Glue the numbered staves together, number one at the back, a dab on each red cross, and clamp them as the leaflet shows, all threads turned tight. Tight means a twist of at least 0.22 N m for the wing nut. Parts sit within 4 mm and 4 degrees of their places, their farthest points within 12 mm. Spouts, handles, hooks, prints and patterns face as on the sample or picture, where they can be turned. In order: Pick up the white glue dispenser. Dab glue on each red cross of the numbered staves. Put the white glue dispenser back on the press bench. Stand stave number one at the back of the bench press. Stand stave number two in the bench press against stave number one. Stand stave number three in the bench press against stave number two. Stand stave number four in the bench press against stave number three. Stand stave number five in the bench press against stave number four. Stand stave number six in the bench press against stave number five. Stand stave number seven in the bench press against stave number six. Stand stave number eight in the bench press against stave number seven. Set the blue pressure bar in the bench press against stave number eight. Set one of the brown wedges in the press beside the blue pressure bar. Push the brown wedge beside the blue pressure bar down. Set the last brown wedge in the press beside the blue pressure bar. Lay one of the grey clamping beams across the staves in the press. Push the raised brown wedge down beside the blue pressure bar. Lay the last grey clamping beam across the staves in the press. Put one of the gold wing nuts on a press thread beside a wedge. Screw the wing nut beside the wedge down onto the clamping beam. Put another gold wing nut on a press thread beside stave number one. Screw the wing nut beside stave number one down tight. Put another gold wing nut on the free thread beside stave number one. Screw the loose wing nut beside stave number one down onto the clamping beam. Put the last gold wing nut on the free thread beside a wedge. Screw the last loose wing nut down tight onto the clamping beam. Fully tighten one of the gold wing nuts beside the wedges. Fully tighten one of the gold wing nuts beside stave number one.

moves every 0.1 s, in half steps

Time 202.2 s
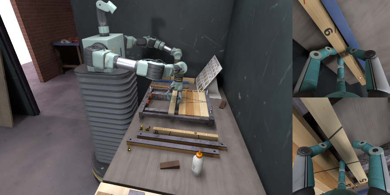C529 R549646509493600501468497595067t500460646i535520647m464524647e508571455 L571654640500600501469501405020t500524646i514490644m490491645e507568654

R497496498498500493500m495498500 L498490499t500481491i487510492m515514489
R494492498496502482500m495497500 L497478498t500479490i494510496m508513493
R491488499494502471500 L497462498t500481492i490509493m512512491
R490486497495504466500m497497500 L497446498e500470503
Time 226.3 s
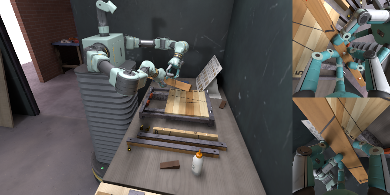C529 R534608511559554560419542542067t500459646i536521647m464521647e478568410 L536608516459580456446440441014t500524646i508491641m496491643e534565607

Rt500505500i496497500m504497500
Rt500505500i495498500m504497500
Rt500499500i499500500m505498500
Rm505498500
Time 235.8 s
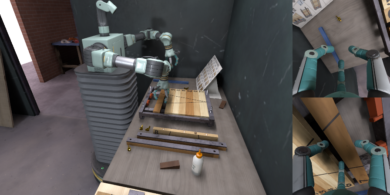C529 R527646513501600498468502595076t500455646i540523647m459524646e507565450 L554611601524597503480508402044t500530647i526485646m474485646e502551659

R487486501495502466500m500499500
R487486501495502466500m502498500
R487486501495502466500
R488486499495500466500
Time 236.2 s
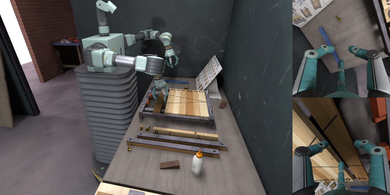C529 R525643514523597495471512595076t500455646i540523647m460523646e508563450 L554611601524597503480508402044t500530647i526485646m474485646e502551659

R492488497494500468500e510478524
R512492494495500479500e505486514
R534494490e500494503
R538496488e497498490
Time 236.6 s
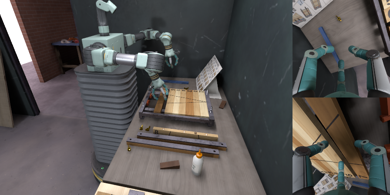C529 R528642513537593492473519594076t500455646i540523647m460523646e509560453 L554611601524597503480508402044t500530647i526485646m474485646e502551659

R529498491
R518496493
R512496497i498499500
hold
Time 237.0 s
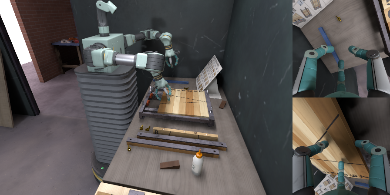C529 R533642512536593492473519595077t500455646i542524647m460523646e508560452 L554611601524597503480508402044t500530647i526485646m474485646e502551659

hold
R487494501i495497500
R475492504
R475492504i495497499
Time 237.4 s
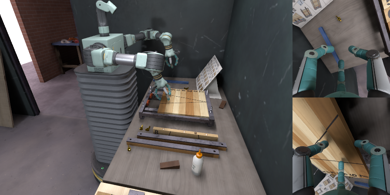C529 R531641512537593492473519595075t500455646i539522647m460523646e508559452 L554611601524597503480508402044t500530647i526485646m474485646e502551659

Ri499500500
Ri501501500
hold
hold
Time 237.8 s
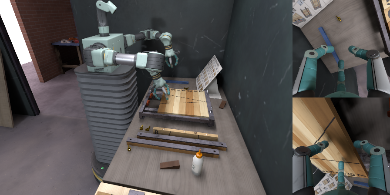C529 R530641512537593492473519595074t500455646i538522646m460523646e509559452 L554611601524597503480508402044t500530647i526485646m474485646e502551659

R506462468504508505500t500508500i492496500m507496500
R514428433509516509500t500512500i490494500m510494500
R523418400511520513500t500512500i490494500m510494500
R524436386511520513500t500501500i499499500m501499500
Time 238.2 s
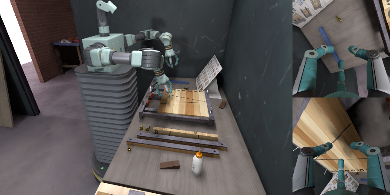C529 R533630500530595493481513597052t500467646i529517647m469517646e504553440 L554611601524597503480508402044t500530647i526485646m474485646e502551659

R529456375509520514500t500511497i485491495m515492496e437472402
R530468374508520513500t500503500i497498500m503499500
R533482373508522513500t500503501m503498501
R531494372508522513500t500511497i486492495m514492495
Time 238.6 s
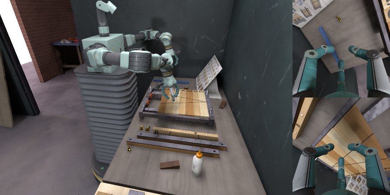C529 R539625476521598495494506600042t500471646i525514646m474515646e492549423 L554611601524597503480508402044t500530647i526485646m474485646e502551659

R533506370508522513500t500500501i500500501m501500500
R531518369507520515500t500497501i504502501m497502501
R530530374505520514500
R530542378505520514500
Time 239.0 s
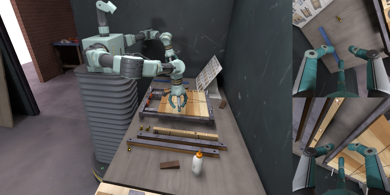C529 R545629452511599498507501600042t500470647i525514646m475515646e484552414 L554611601524597503480508402044t500530647i526485646m474485646e502551659

R527560388505522514500
R524572399505522514500
R515576425502518511500
R509568450501514508500
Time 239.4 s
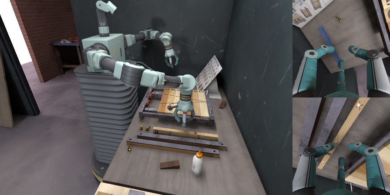C529 R550643435502600500520500598044t500470647i526515646m474515646e484561414 L554611601524597503480508402044t500530647i526485646m474485646e502551659

R505542476499508504500
R501518491
R498500499
hold
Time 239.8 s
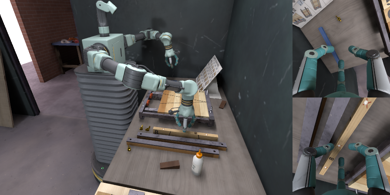C529 R550647433500600500523500597044t500470647i526515646m474515646e485564416 L554611601524597503480508402044t500530647i526485646m474485646e502551659

hold
R500518500
R503536500
R503548500502500501500
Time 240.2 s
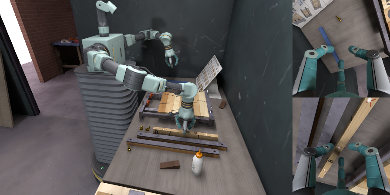C529 R551651433500600500523500597044t500470647i526515646m474515646e486567417 L554611601524597503480508402044t500530647i526485646m474485646e502551659

R500540500
R498526499
hold
hold
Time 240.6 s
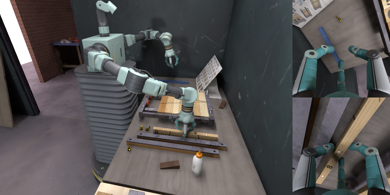C529 R551656433500600500523500597044t500470647i526515646m474515646e487570418 L554611601524597503480508402044t500530647i526485646m474485646e502551659

hold
hold
Rt500505500i496498500m504497500 Lt500509500i508496500m492496500
Lt500515500i513493500m487493500
Rt500505500 Lt500513500
